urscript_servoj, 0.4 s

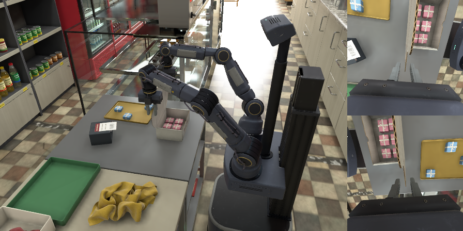R joints -12 37 6 50 -19 98 -78, 558 -165 893, -1 6 -100, 100 4 0, 27. L joints -11 37 17 53 -25 97 -65, 547 127 895, 0 -6 -100, -100 -4 0, 26. Torso joints 251. Base. Camera 89 1261 1661, 25 -80 -54, -96 -27 -3
servoj([-0.2079, 0.6412, 0.1013, 0.8747, -0.3365, 1.7105, -1.3548]) # right
rq_move(191) # right
servoj([-0.1872, 0.6413, 0.2923, 0.9296, -0.4392, 1.7001, -1.1342]) # left
rq_move(194) # left
set_torso([0.251])
set_base([0.000, 0.000, 0.0000])

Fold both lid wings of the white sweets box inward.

servoj([-0.1928, 0.6315, 0.1007, 0.9492, -0.3347, 1.6447, -1.3484]) # right
servoj([-0.1678, 0.6342, 0.2901, 0.9972, -0.4362, 1.6382, -1.1266]) # left
set_base([0.000, 0.000, -0.0002])
